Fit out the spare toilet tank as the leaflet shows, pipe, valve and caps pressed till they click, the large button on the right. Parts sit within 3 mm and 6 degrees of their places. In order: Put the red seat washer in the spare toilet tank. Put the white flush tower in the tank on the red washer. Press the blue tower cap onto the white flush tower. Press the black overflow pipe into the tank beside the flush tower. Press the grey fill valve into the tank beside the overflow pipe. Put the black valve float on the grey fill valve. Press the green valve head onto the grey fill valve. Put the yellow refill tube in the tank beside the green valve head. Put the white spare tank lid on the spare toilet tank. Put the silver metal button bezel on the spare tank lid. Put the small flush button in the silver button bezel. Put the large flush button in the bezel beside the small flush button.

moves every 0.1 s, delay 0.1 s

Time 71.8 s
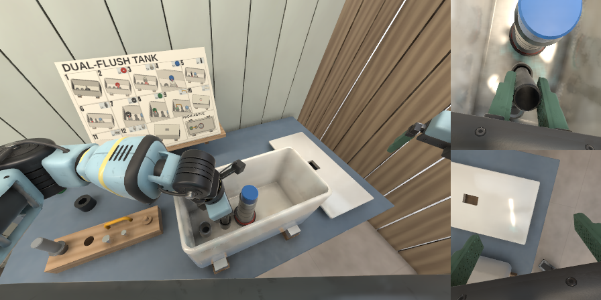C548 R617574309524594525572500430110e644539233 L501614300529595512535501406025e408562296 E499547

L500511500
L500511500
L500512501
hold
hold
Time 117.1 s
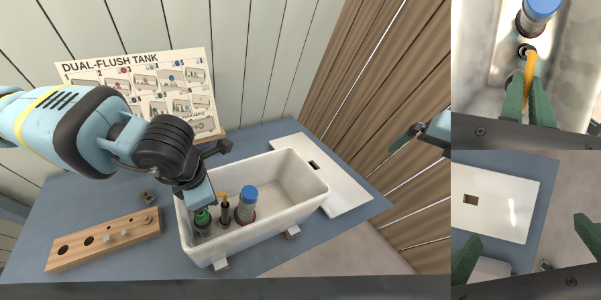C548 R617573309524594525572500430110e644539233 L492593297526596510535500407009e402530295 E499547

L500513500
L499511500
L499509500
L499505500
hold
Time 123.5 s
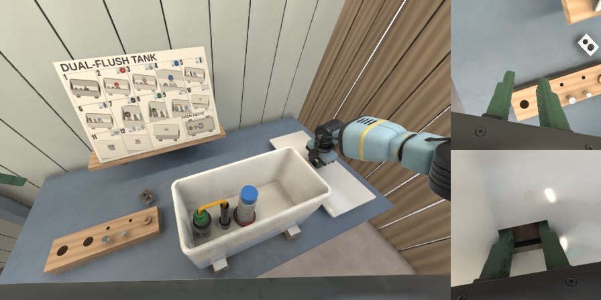C548 R601644360516599505534500406032e607556289 L368584306505594534599500484028e352546212 E499547

hold
hold
hold
hold
hold
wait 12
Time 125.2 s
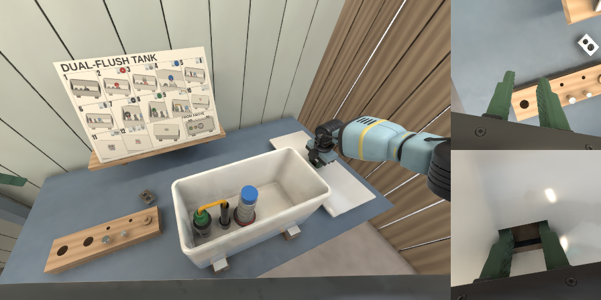C548 R601645360516599505534499406032e607556289 L368585306505594534599500484028e352546212 E499547

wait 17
R498477499
R497466499501499500500
R496457499501498500500
R494455497501497499500
R491450496501496499500
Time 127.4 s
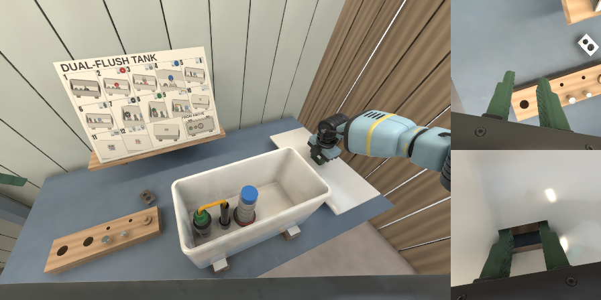C548 R600635359515599505536499407032e611549287 L368585306505594534599500484028e352546212 E499547

R490444496501495500500
R489440496501494500500
R489439495501494500500
R487440494501494500500e507472492
R486441494501494500500e504471493
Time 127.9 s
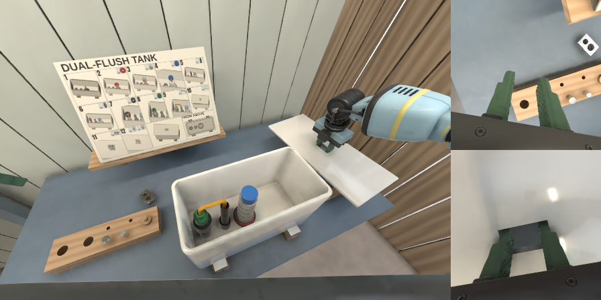C548 R596613357515599507545499411032e615539284 L368585306505594534599500484028e352546212 E499547

R485442493501493500500
R482443491501491500500
R477448488501488500500
R473454486501485500500
R471467483501484500500
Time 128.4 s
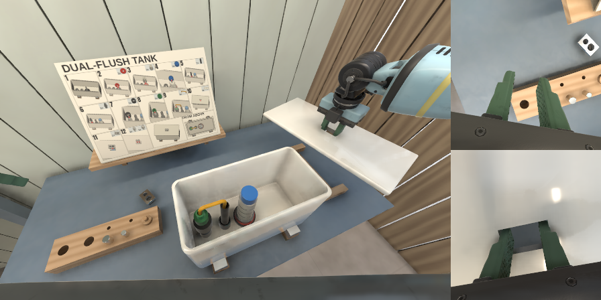C548 R586587352514599509562499421032e617527280 L368585307505594534599500484028e352546212 E499547

R471478483502484500500
R471486483501484500500
R471488484501484500500
R470489483501484500500e497492500
R470489483501484500500e497491500
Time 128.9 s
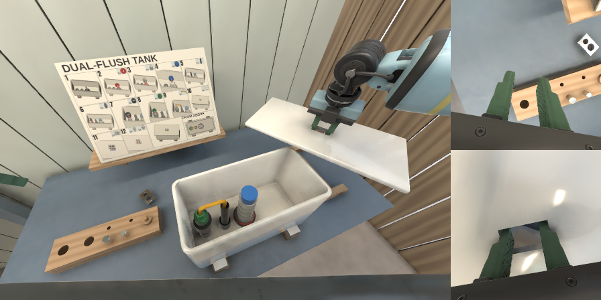C548 R573583344510599514582500442032e618526279 L368585307505594534599500484028e352546212 E499547

R471489483501485500500e495492502
R471489483501485500500
R471491482500484500500
R470490482500484500500
R471490482501484500500
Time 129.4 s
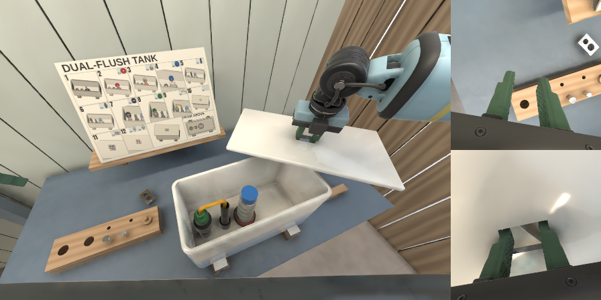C548 R557583336505599516596500471032e616524281 L368585307505594534599500484028e352546212 E499547

R471490482501484500500
R471491482501484500500
R471491483501485500500
R471491482501484500500e488491506
R471491482501484500500
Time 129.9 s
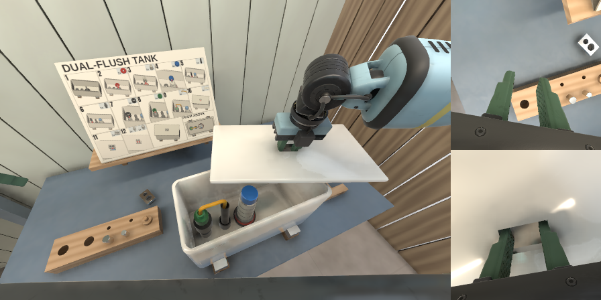C548 R541584327500598517600499502032e611524285 L368585307505594534599500484028e352546212 E499547

R472490482500485500500
R473491482500485501500
R477491485501487501500
R483491489501491500500
R491490494501496500500
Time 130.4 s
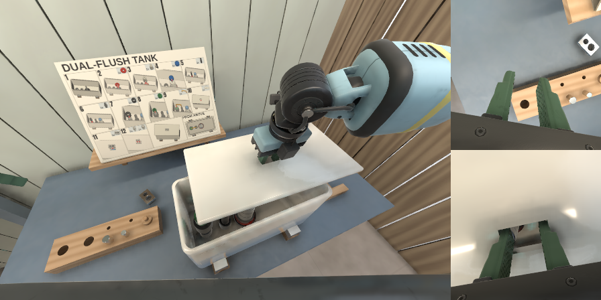C548 R527584318495598517595499532032e604522289 L368585307505594534599500484028e353546212 E499547

hold
hold
hold
hold
hold
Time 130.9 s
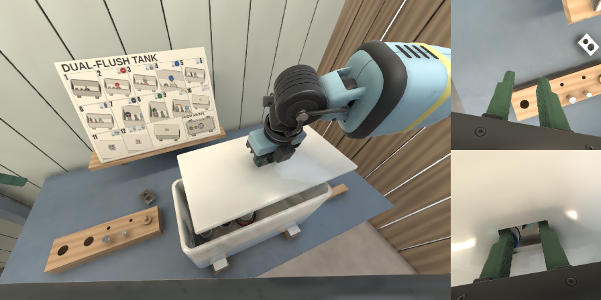C548 R525584317495598517594499535032e602522290 L368585307505594534599500484028e353546212 E499547

hold
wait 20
R493493489
R486496480
R481499474501500500500e486492505
R482499475e484492505
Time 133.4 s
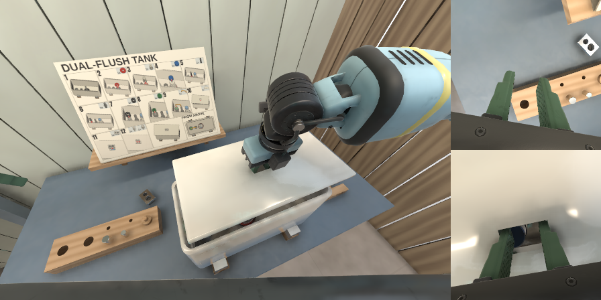C548 R521586312495598517594499534032e600522291 L368585307505594534599500484028e352546212 E499547

R488501481501500500500e489496504
R494501490e494498502
R498498496
hold
hold
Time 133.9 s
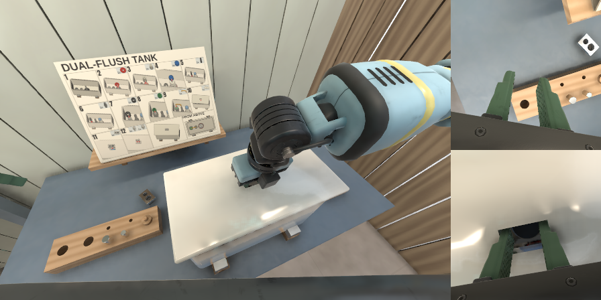C548 R516590306495598518594498534032e594521294 L368585306505594534599500484028e352546212 E499547

hold
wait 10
R500493497
R500496496
R500499497
R500500498
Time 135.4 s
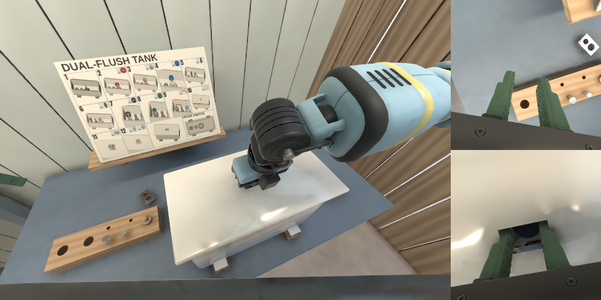C548 R516592305495598518594498534032e594523294 L368585306505594534599500484028e353546212 E499547

R500501498
R500500498
R500499499
hold
hold
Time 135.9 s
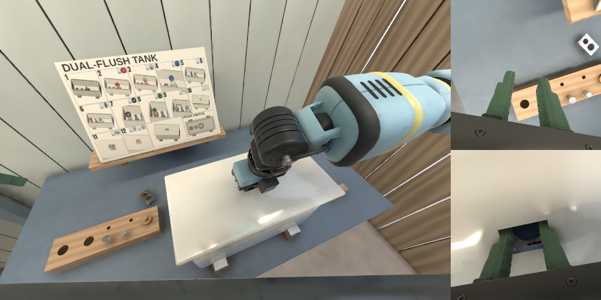C548 R516594305494598518594500534032e595524295 L368585307505594534599500484028e353546213 E499547

hold
hold
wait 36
R500499499501500499490 L504504501499505502500
R500496499 L509508503499510503500
R501485498 L514511504499514504500
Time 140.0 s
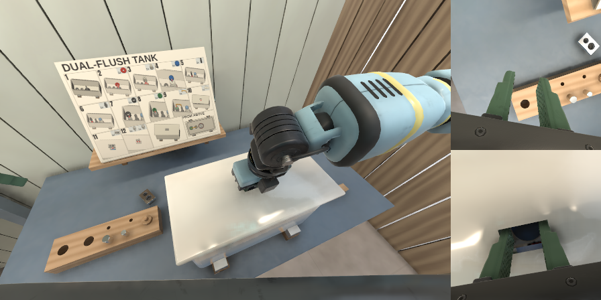C548 R516594305494598518594500534028e595524295 L369585307505594533598501481028e352546213 E499547

R504475499500501499500 L517514505498517505500
R519472503500506499500 L518515506498518505500
R536476508501511499500e530487480 L518514506498518505500
R548485510502515500500 L518514505498518506500
R553494511503517500500 L518514505498518506500
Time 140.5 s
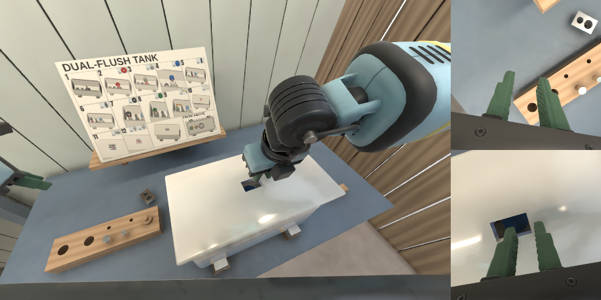C548 R527581307497598521597498523022e607518286 L379594310506596528585510449028e352544222 E499547

R556499511503518499500 L518514505497518505500
R555500511502518499500e537506469 L517514506498518505500
R555501510502518499500 L516514506498518505500
R555502509503518499500 L516514505498518505500
R556503505503517499500 L517514505498518505500
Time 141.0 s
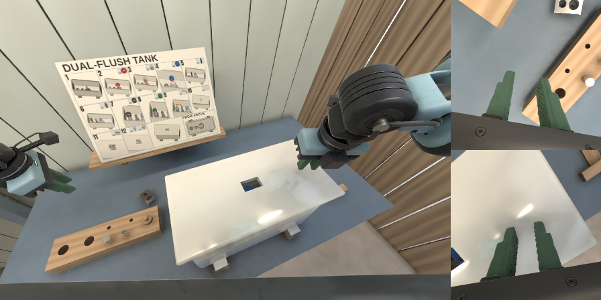C548 R557581313506597525599497489022e627524269 L388602313504597522561515422028e353543232 E499547

R556504501503517499500 L517514506498518506536
R556504498502518499500 L517514506498518506500
R556505495502518500500 L517515506498518505500e505496523
R555505494503518500500e519517459 L517514506498518505500
R556504493503518499500e515515460 L517513506498518505500
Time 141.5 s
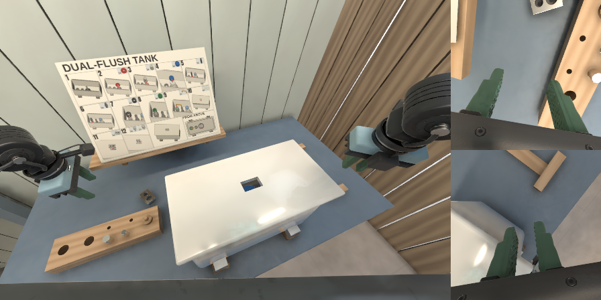C548 R588583312514596526590498456022e641534247 L398610316500598517529516406064e356542245 E499547

R555504493503517499500 L517515505498518505500
R552505493502517499500 L516515506498518506500
R543503494502514499500 L516514506498518506500
R531502496502510499500 L517514506498518505500
R516501498 L517514506498518505500
